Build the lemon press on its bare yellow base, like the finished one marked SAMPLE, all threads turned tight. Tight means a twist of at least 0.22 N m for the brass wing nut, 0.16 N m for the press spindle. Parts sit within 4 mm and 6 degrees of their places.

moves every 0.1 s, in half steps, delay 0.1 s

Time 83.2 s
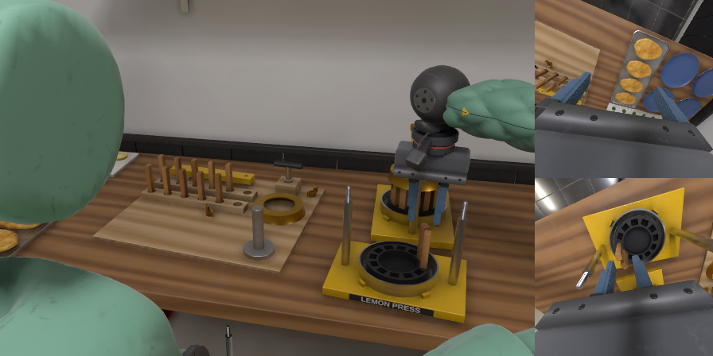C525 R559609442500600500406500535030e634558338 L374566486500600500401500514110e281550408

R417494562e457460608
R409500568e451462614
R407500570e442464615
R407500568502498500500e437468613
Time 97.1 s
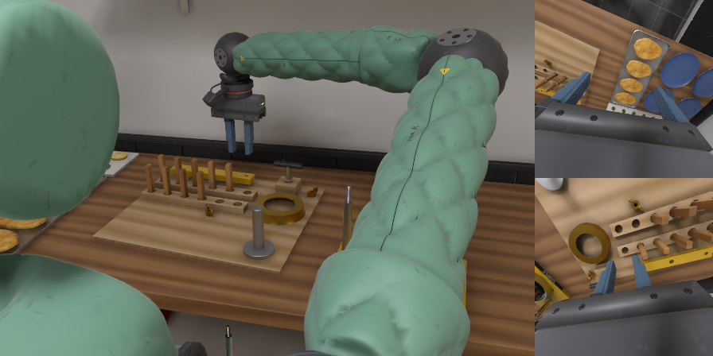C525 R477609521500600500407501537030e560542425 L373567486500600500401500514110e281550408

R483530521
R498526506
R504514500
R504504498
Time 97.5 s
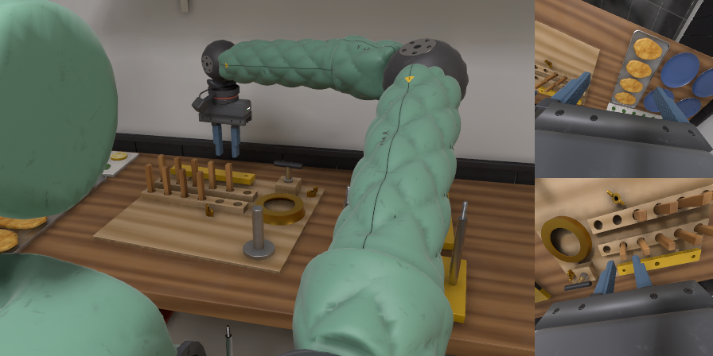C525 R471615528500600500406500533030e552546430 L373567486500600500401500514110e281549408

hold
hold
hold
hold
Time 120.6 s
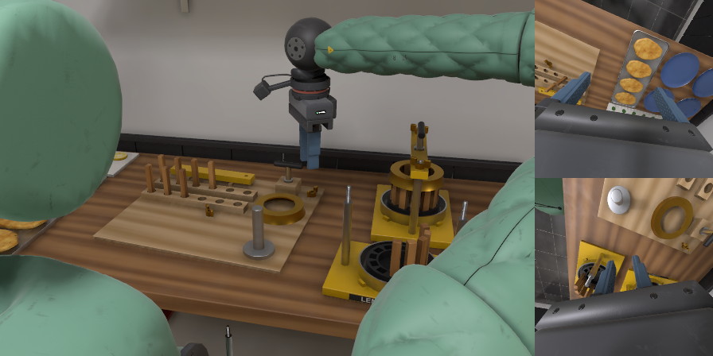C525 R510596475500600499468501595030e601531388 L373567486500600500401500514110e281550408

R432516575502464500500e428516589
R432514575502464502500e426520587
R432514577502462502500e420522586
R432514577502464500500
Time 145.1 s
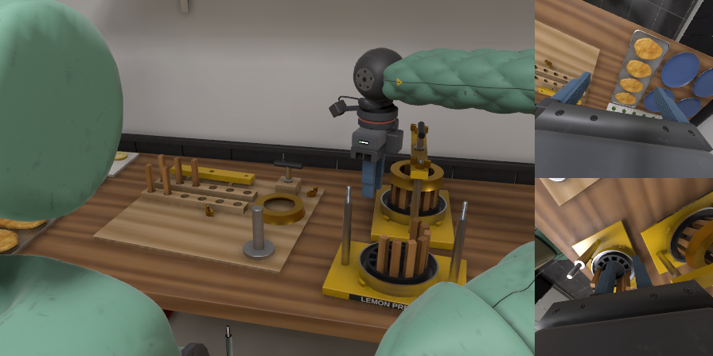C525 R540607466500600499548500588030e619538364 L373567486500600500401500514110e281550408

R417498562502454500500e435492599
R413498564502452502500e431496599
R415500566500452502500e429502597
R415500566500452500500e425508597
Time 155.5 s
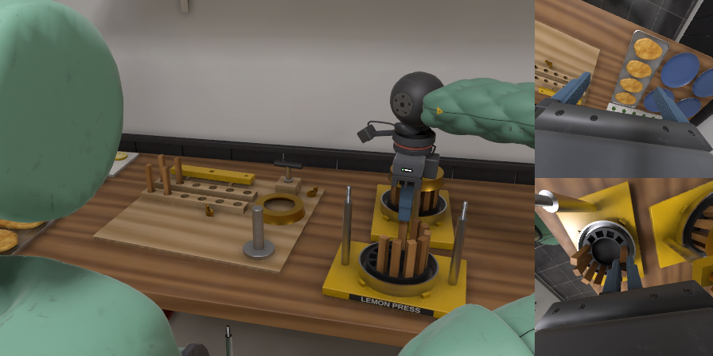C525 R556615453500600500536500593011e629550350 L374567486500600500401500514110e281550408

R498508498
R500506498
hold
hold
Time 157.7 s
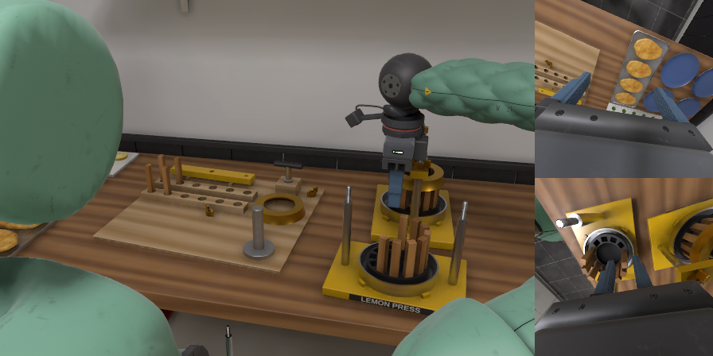C525 R547607458500600500524500597030e624543358 L374567486500600500401500514110e281550408

R403500555500464500500e441474605
R401500555500464500500e439482603
R403498553502464500500e435486601
R401498555502462500500e429488601
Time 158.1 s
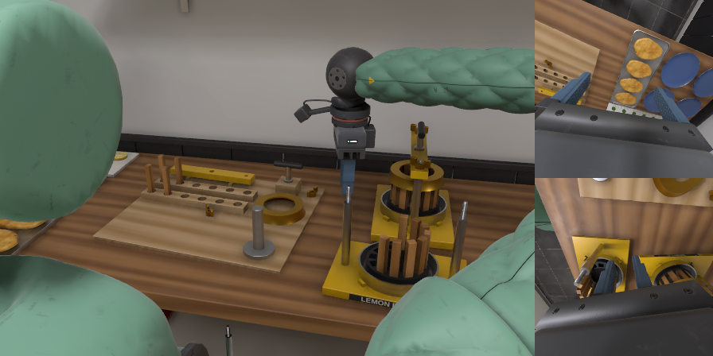C525 R528608470500600499501501600030e615539373 L373567486500600500401500514110e281550408

R405498554502464500500e427494595
R407498554500464502500e426500591
R405498556500464502500e422504590
R403498557502464500500e418508590
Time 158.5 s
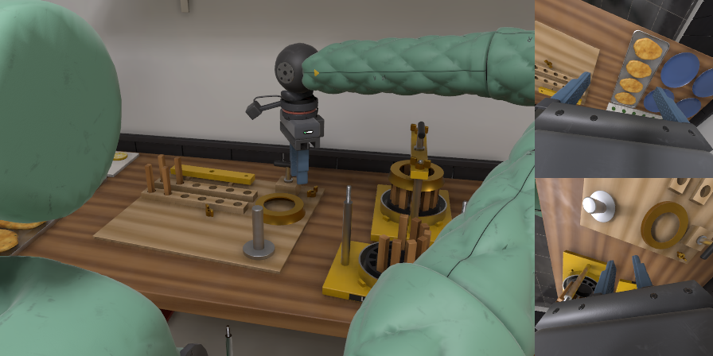C525 R504608484500600499469501595030e595536397 L373567486500600500401500514110e281550408

R405500556502464500500e414510586
R405498556502462500500e410512582
R405500554502462500500e408518578
R405498554502464502500e406520574
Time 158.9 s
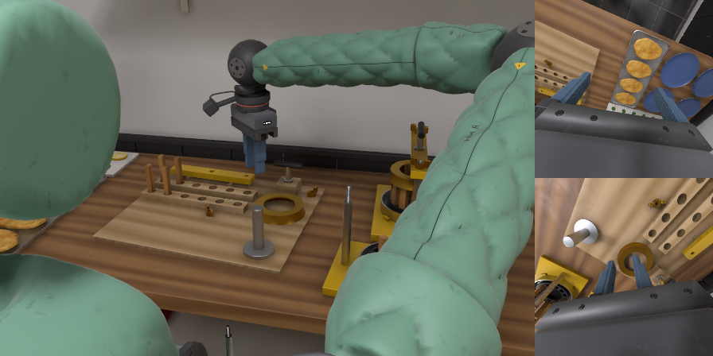C525 R485608495501600500447500585030e582536409 L373567486500600500401500514110e281550408

R405498556500464502500e403524571
R407498554500464500500e399526567
R405500554502464500500e395528563
R405500556502464500500e391530559
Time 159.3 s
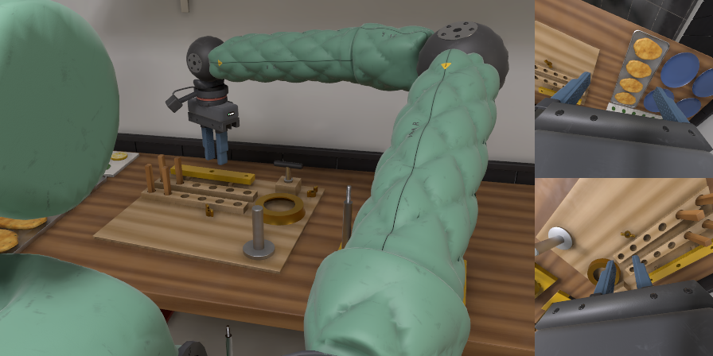C525 R464609507500600499426501567030e562539423 L373567486500600500401500514110e281550408

R405496556502464500500e387530553
R409498554502464500500
R420502546502468500500
R432508539502472502500
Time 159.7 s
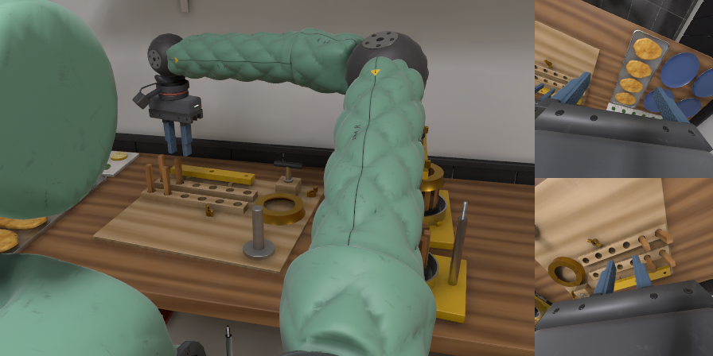C525 R440609521500600500409501541030e535545435 L373567486500600500401500514110e282549408

R457518526502482502500
R481528511500492500500
R498524502
R502512498
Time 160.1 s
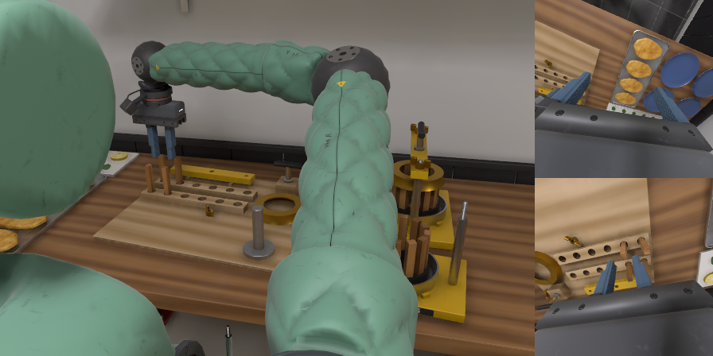C525 R434614525500600499406500533030e527549438 L373567486500600500401500514110e282549408

R502506496
hold
hold
hold
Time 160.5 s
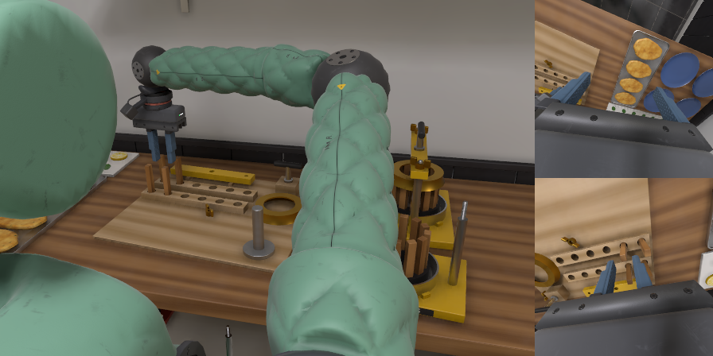C525 R434616525500600500406500533030e527550438 L373567486500600500401500514110e281549408

hold
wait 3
R504496496
hold
hold
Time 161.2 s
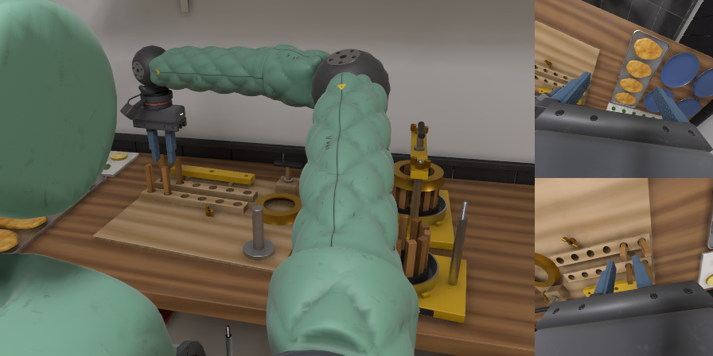C525 R434616525500600500406500533030e528550438 L373567486500600500401500514110e282549408

hold
R502514496
R500528496502500500500
R502528496
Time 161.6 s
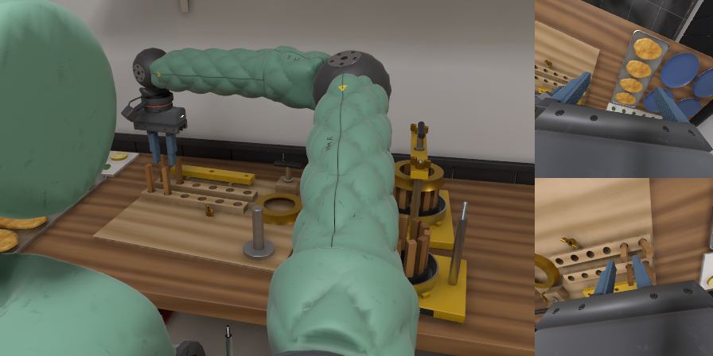C525 R434619524500600500406500533030e528552438 L373567486500600500401500514110e282549408

R502518498
R502508498
hold
hold
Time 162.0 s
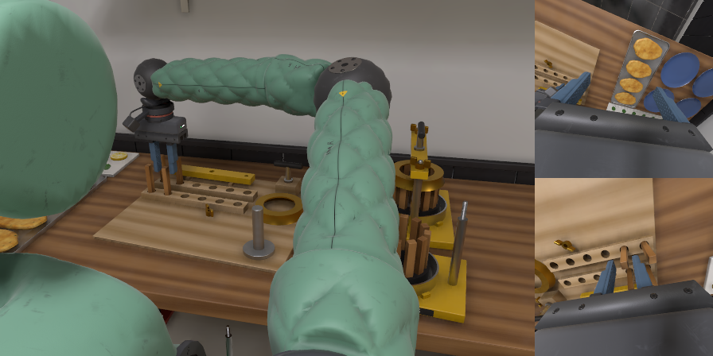C525 R434622524500600500406500533030e528553439 L373567486500600500401500514110e282549408

R502496498500500500470
hold
hold
hold
hold
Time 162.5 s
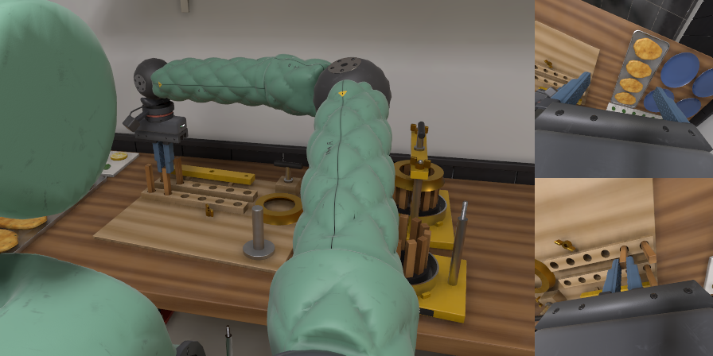C525 R434622525500600500406500533011e528553439 L373567486500600500401500514110e282549408

hold
R502472496e480496503
R504448494
R521442485500504500500
R541454472500512500500
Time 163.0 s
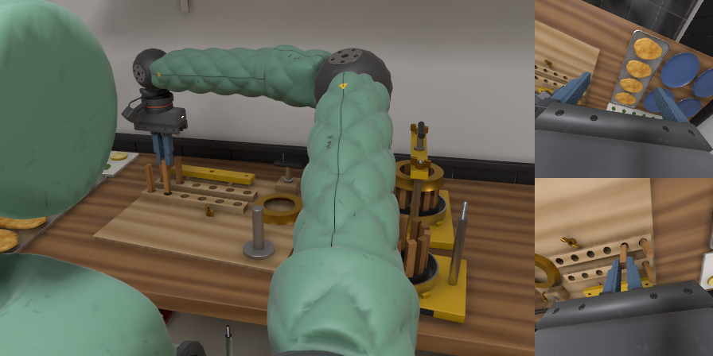C525 R435616524500600500406500534011e528550438 L373567486500600500401500514110e282549408

R570468457500518502500
R589484444500522502500
R599492439498526500500e590488466
R599492437498526500500e586486462
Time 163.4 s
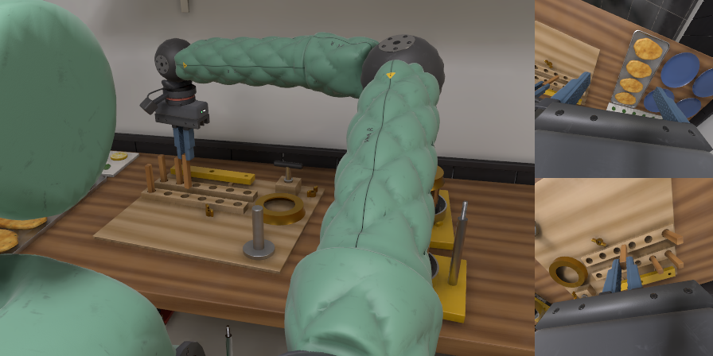C525 R451611514500600501412499547011e545545432 L374567486500600500401500514110e282549408

R597492437498526500500e586492458
R599492437498528500500e586496454
R601492437500528500500e584498452
R605490435500526500500e585498446
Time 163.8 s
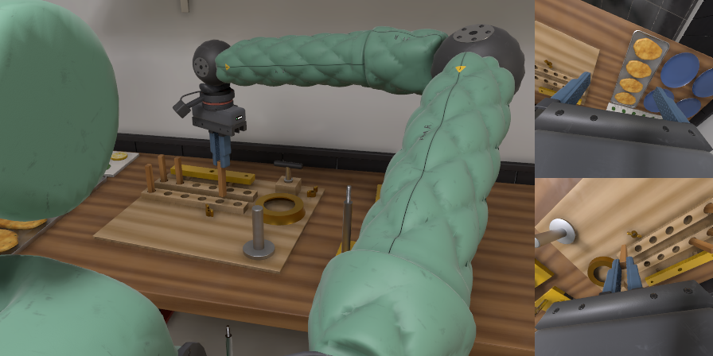C525 R475609499500600501425499566011e572539417 L373567486500600500401500514110e281550408

R601492437498526500500e577500446
R601490437498528500500e577504442
R599490437498526500500e575506437
R599492437500526500500e573508433
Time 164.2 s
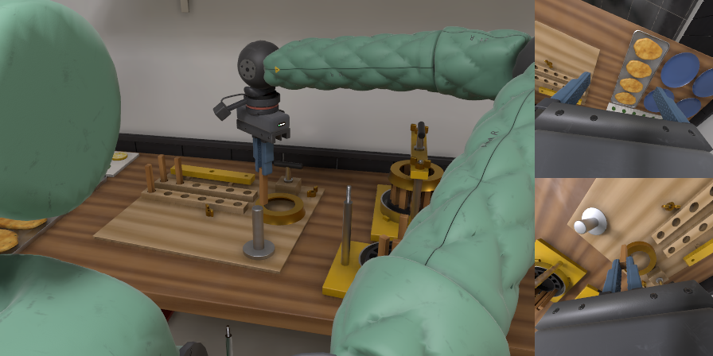C525 R497608486499600500440499580011e592538401 L373567486500600500401500514110e281550408

R601492437500526500500e571510429
R601492435498526500500e568510427
R601492437498526500500e564514425
R601490437500528500500e562518421
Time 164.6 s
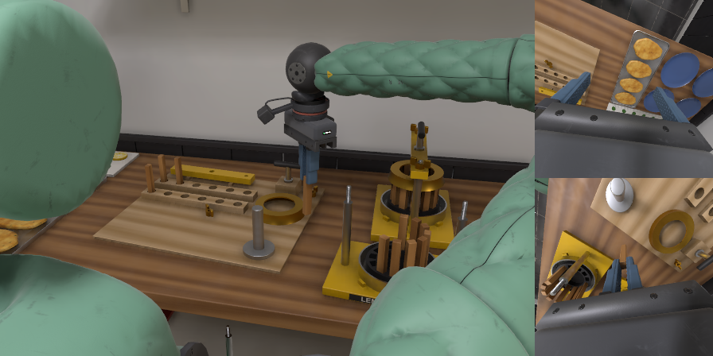C525 R517607474499600500455499589011e605539388 L373567486500600500401500514110e281550408

R599490439500526498500e558522421
R601492437498526498500e556524417
R593494440498526500500e548526422
R585496446500522500500e541528428
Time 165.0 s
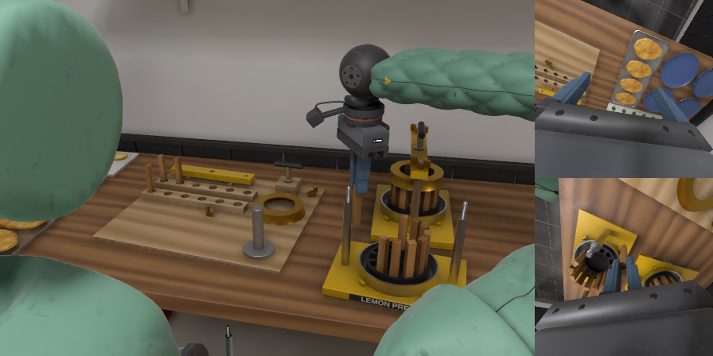C525 R541605460500600500476499597011e623544362 L373567486500600500401500514110e281550408

R562508461500516500500e526524453
R533522478500510500500
R514526491
R502518496
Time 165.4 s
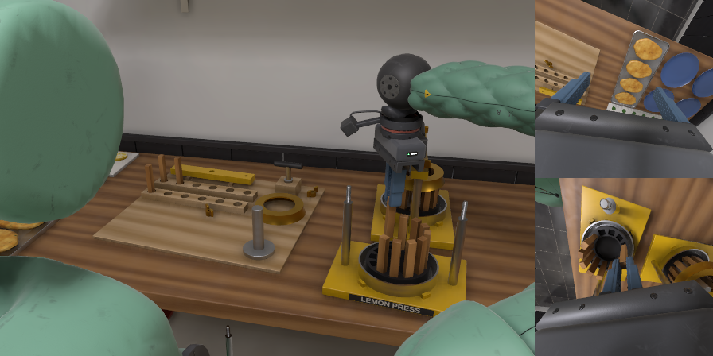C525 R550609454500600501484499599011e628549353 L374567486500600500401500514110e281550408

R498510498
R500504498
hold
R500498498
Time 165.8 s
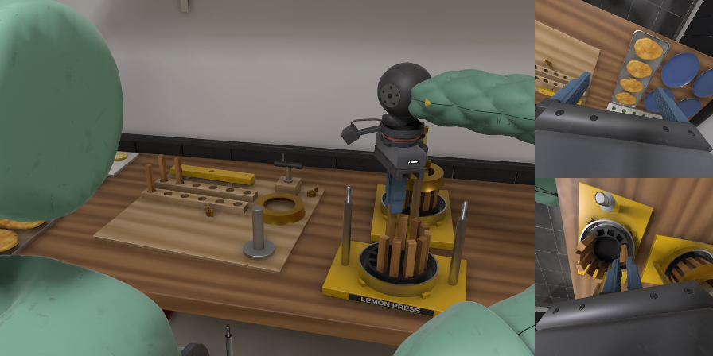C525 R550611454500600501484499599011e628550353 L374567486500600500401500514110e281550408

hold
R498498498
hold
R500498498
hold
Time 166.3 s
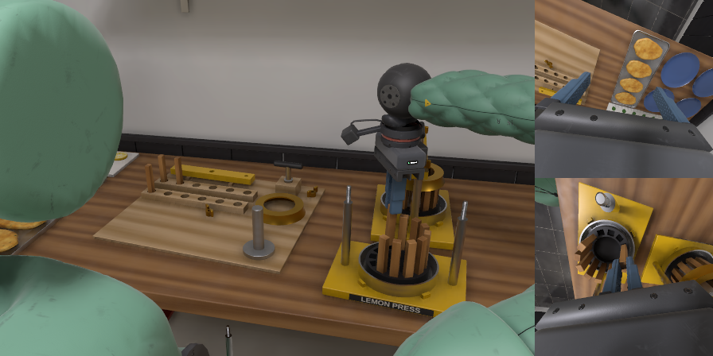C525 R550611454500600501484499599011e628550353 L374567486500600500401500514110e281550408

hold
R498498498
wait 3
R498500498
R500504498
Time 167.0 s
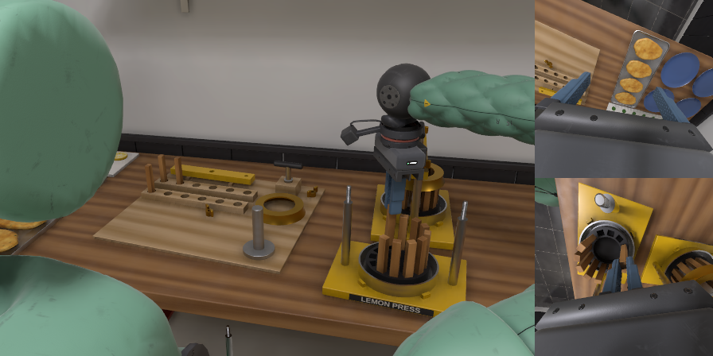C525 R550612454500600501484499599011e628550353 L373567486500600500401500514110e281550408

R500506500498500500500
R500506498
R500508498
R500508498
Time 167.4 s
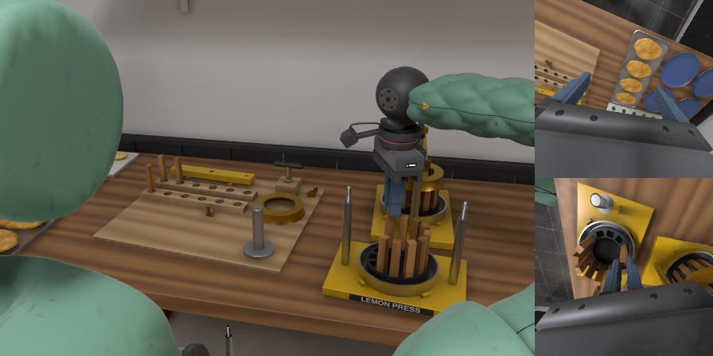C525 R550613454500600500484500599011e628550354 L373567486500600500401500514110e281550408

R500510498
R500508498
R500508496
R500506496
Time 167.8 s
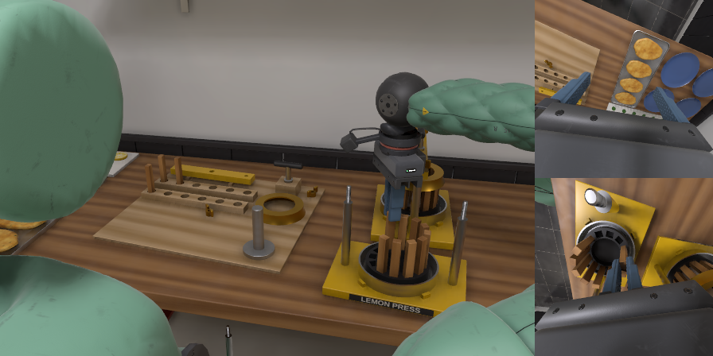C525 R550616454500600500484500599011e628551354 L373567486500600500401500514110e281550408

R500504498
hold
R500498498
hold
hold
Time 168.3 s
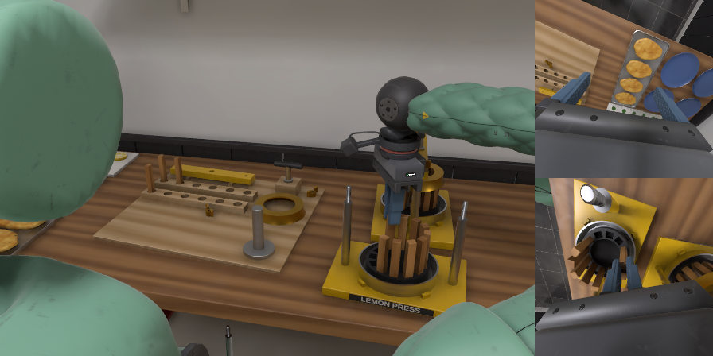C525 R550617454500600500484500599011e628552354 L373567486500600500401500514110e281550408

R500498498500500500510
R500498498500500500509
hold
hold
hold
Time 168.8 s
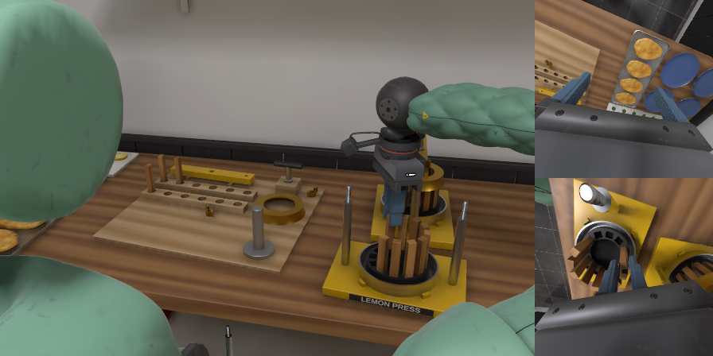C525 R550617454500600500484500599020e628552354 L374567486500600500401500514110e281550408

hold
hold
hold
hold
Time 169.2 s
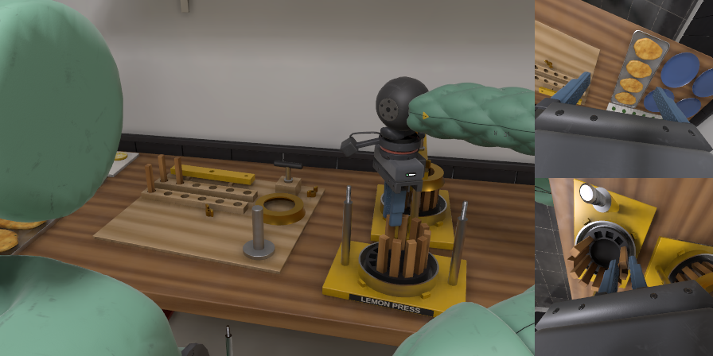C525 R550617454500600500484500599020e628552354 L373567486500600500401500514110e281550408

hold
hold
hold
R500472498e494486508
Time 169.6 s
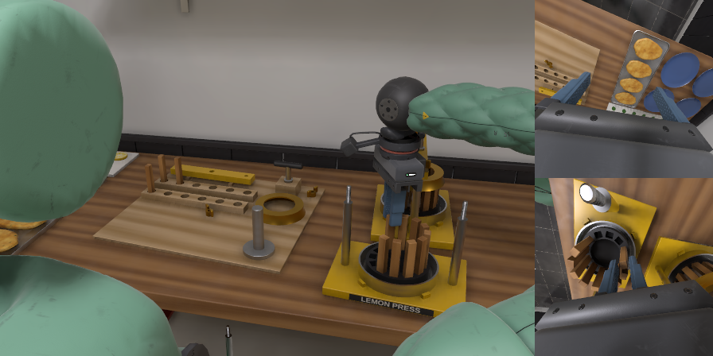C525 R550617454500600500484500599020e628552354 L373567486500600500401500514110e281550408

R494448502502500500510e489476512
R475448515502494498500
R456464532500488498500
R431480553498480500500
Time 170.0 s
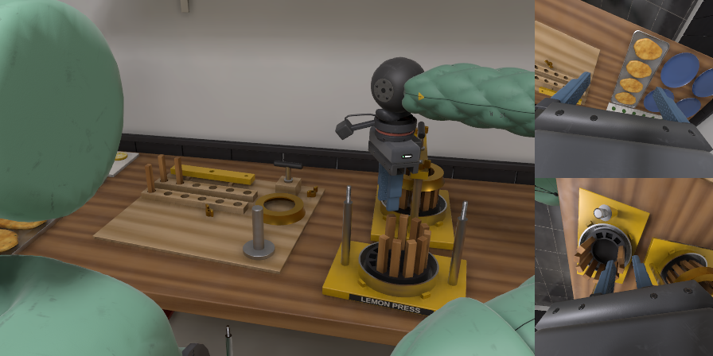C525 R545608458500600500480500598030e624546359 L373567485500600500401500514110e281550408

R413494566500476500500e441472603
R407502570500474500500e431472609
R405498570500474500500
R405496570502474500500
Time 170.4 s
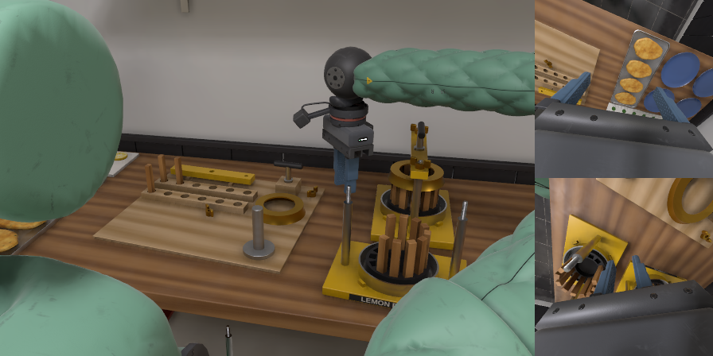C525 R525608474500600499461501592030e611540381 L373567486500600500401500514110e281550408

R407498570502472502500e423498600
R407500572502472502500e415498600
R405500572502474500500e409502598
R405500572502474500500e408506592
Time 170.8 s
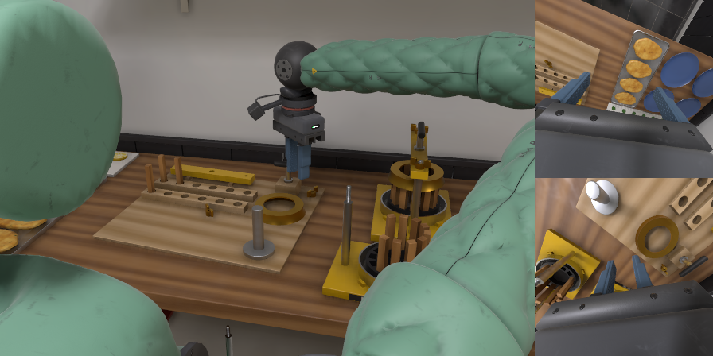C525 R504608489500600500443500582030e593538400 L373567486500600500401500514110e281550408

R407500572500472500500e404512590
R407496572502472500500e400516585
R407498570502474500500e398522579
R409498570502474502500e394524575
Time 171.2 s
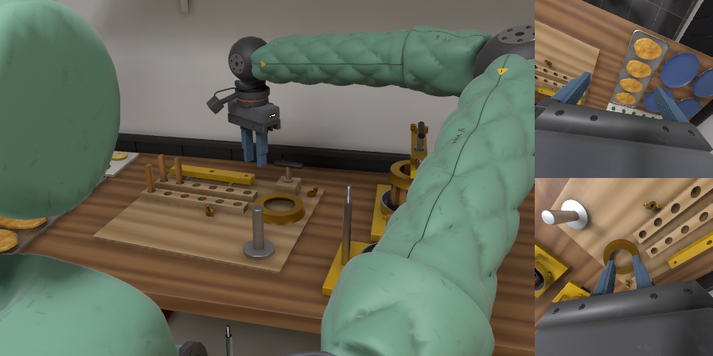C525 R485608504501600500429501571030e578539414 L373567486500600500401500514110e281550408

R409500570502474502500e391526571
R407498572502474500500e381530570
R407500572502474500500e375534566
R409498572502474500500e371536558
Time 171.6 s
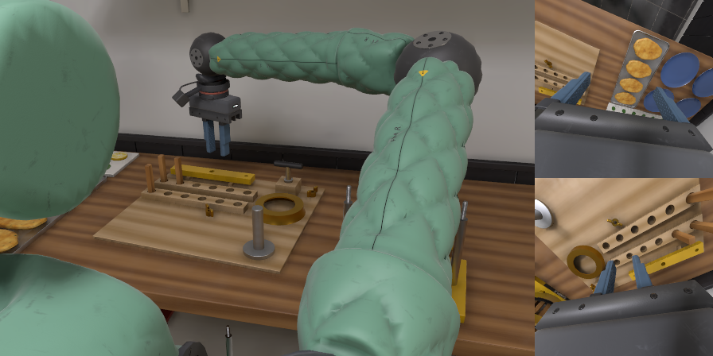C525 R461609522500600499415500553030e550544430 L373567486500600500401500514110e281550408

R409498572502472500500e361538554
R419500562502474500500
R429504553502478500500
R454520536502486500500
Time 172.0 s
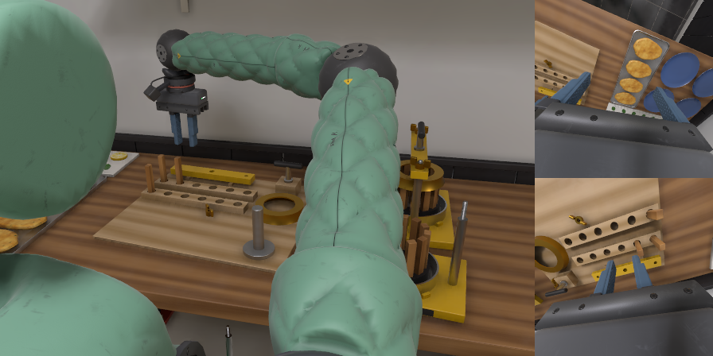C525 R442610536500600499407500536030e524550438 L373567486500600500401500514110e282549408

R479530517
R500524504
R504514500
R504504498
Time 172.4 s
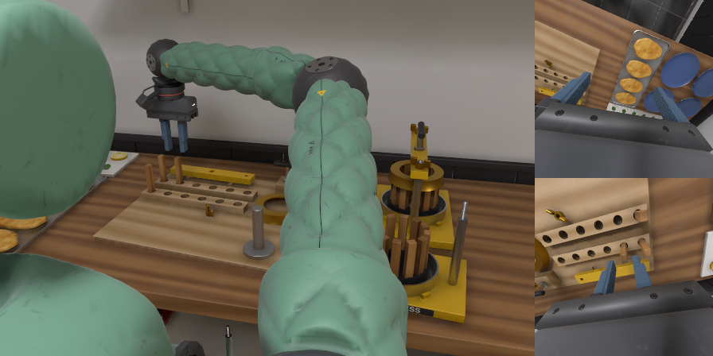C525 R439616539500600500406500533030e520553440 L373567486500600500401500514110e282549408

hold
hold
hold
hold
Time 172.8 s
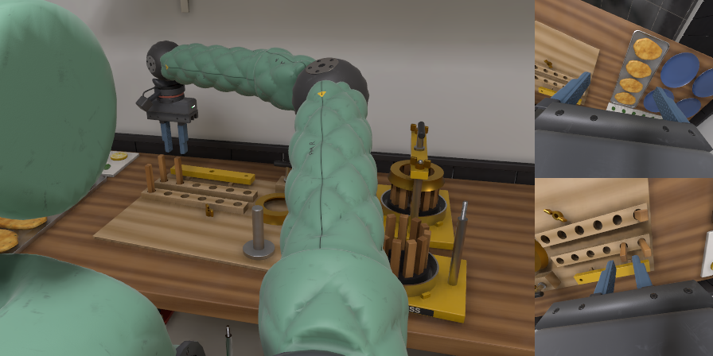C525 R439616539500600500406500534030e520554440 L373567486500600500401500514110e281549408

hold
R502498496
hold
R502498496
R504496496
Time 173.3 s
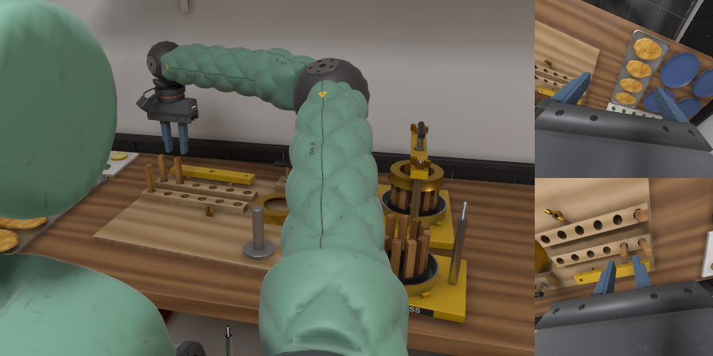C525 R439616539500600500406500534030e520554440 L373567486500600500401500514110e282549408

hold
R502496496
hold
R502500496
R500512496
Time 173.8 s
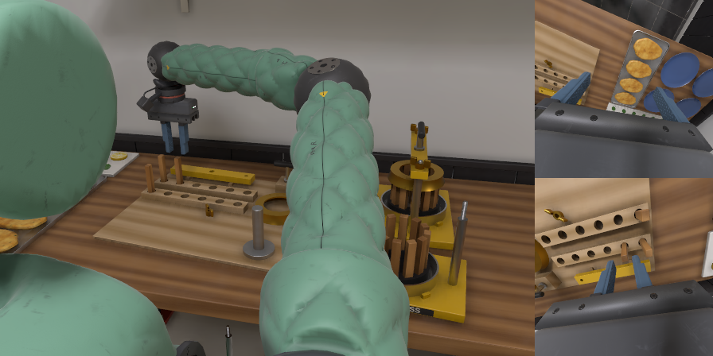C525 R439616539500600500406500534030e521554440 L373567486500600500401500514110e282549408

R500524498
R500524498
R502518498
R502508496
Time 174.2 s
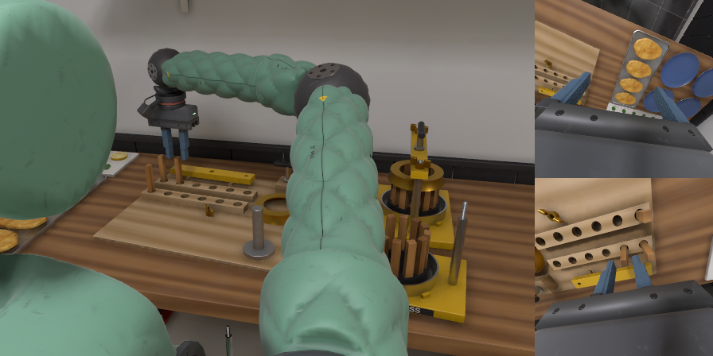C525 R439621539500600500406500534030e521556440 L373567486500600500401500514110e282549408

R502502496
hold
R502496498500498500470
hold
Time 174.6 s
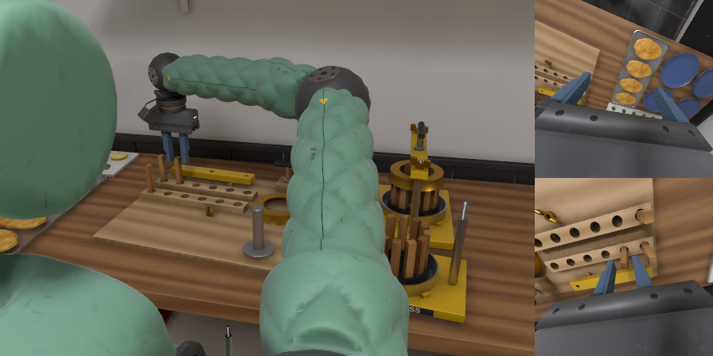C525 R439622539500600500406500533030e521557441 L373567486500600500401500514110e282549408

hold
hold
hold
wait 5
R502470496
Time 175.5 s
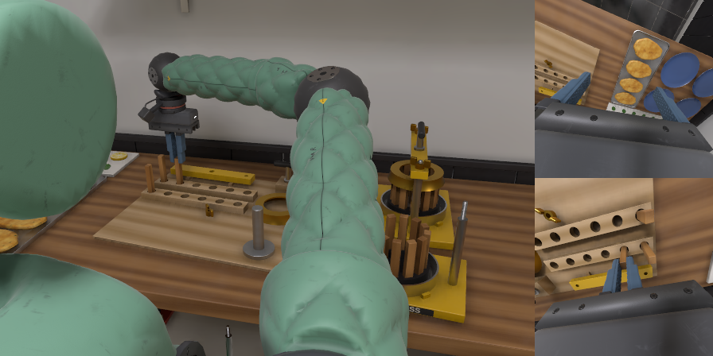C525 R439622539500600500406500533011e521557441 L373567486500600500401500514110e282549408

R504446494
R519442483500504500500
R538456466500506500500
R562470449500510502500e567482483
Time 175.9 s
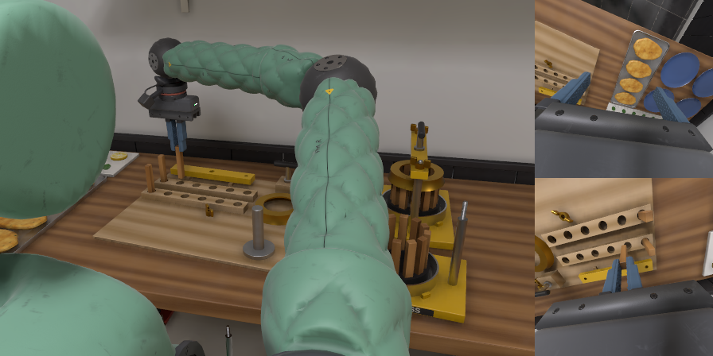C525 R443612535501600500406500535011e527551438 L373567486500600500401500514110e282549408

R583484432500512502500e591478474
R592490424498514500500
R590492424498514500500
R592492422498514500500
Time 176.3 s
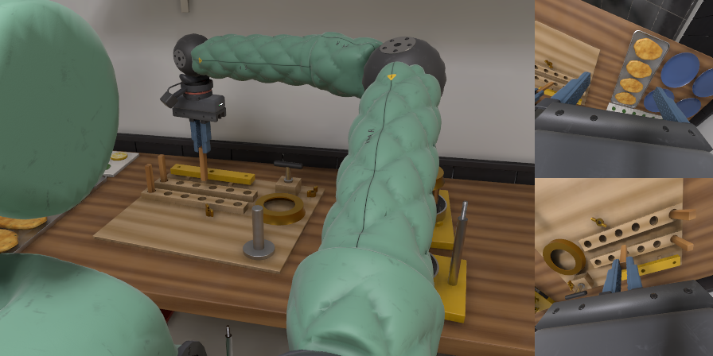C525 R459610522500600500410500543011e545545432 L374567486500600500401500514110e282549408

R592492420498514500500
R592492422498514500500e588496452
R592490422498514500500e585494448
R594490420500514500500e585498444
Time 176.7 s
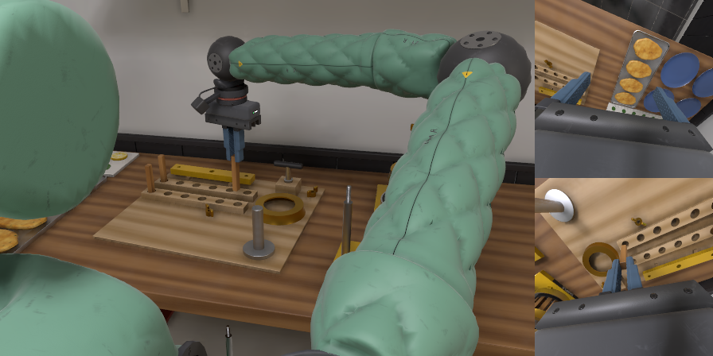C525 R481608504500600500415500553011e574541417 L373567486500600500401500514110e281550408

R594492422500514500500e583502440
R592492424498512500500e577502438
R590492424498512500500e573504435
R590490424498514500500
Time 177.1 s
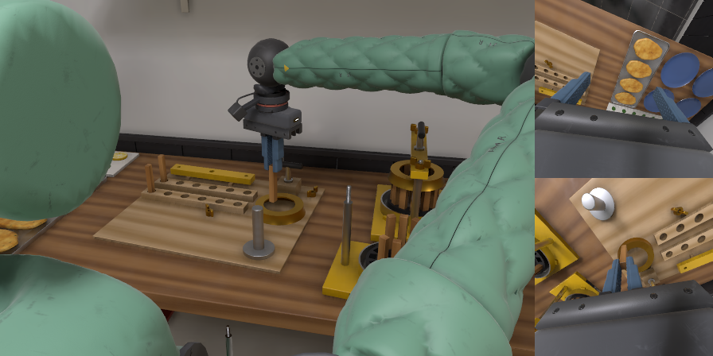C525 R499607489500600501420500560011e590540405 L373567486500600500401500514110e281550408

R592492422498514500500
R594492422500514500500
R594492422500514500500e566514417
R590492422498514500500e560514417
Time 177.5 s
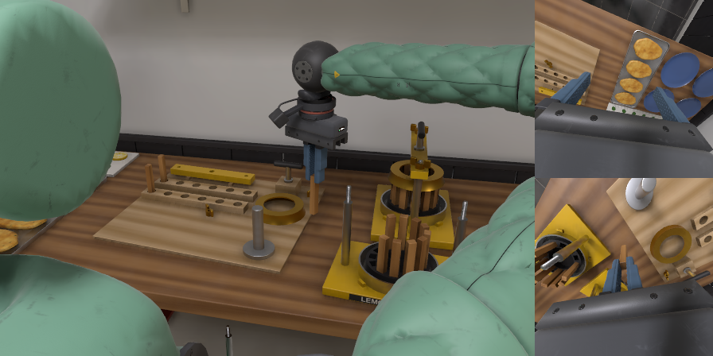C525 R519606473500600501427499569011e608542386 L373567486500600500401500514110e281550408

R588490424498514500500e556518417
R585492430498512500500
R577496438498510500500
R554510453500508500500
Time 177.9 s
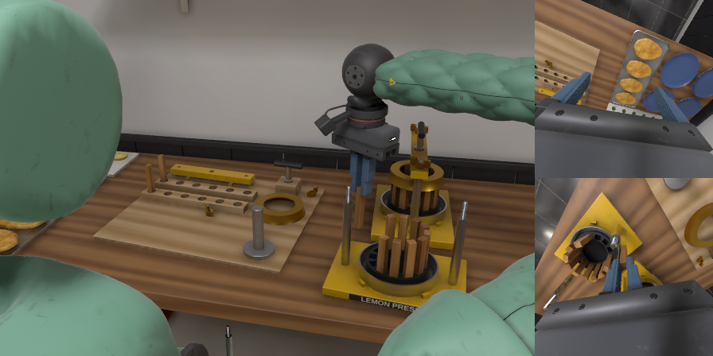C525 R540604456499600500435500576011e624548360 L373567486500600500401500514110e281550408

R533522470500506498500
R515524487
R504518496
R498510498
